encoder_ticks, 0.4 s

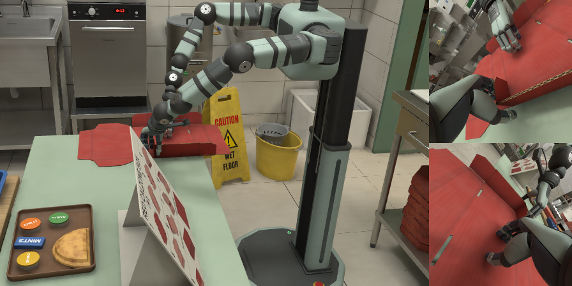R joints 95 15 35 79 -1 -11 -84, 524 -41 875, 1 0 -100, 34 94 1, 40, tips 13 13 105, 17 66 106, 3 66 105, -10 66 102. L joints 92 13 19 54 -20 -31 -69, 601 125 891, -2 0 -100, -38 93 0, 42, tips 13 -12 105, 18 -67 105, 3 -66 105, -11 -67 102. Torso joints 840. Base. Camera 742 1654 1674, -20 -88 -44, -98 20 5
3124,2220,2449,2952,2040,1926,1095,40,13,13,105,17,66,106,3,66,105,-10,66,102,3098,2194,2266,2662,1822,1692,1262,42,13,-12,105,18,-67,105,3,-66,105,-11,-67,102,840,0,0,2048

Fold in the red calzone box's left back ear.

3106,2217,2447,2937,2035,1927,1089,24,11,22,103,17,67,105,3,66,105,-10,66,102,3098,2193,2242,2665,1769,1644,1201,17,14,-30,102,18,-56,104,3,-61,104,-11,-61,102,839,0,0,2048
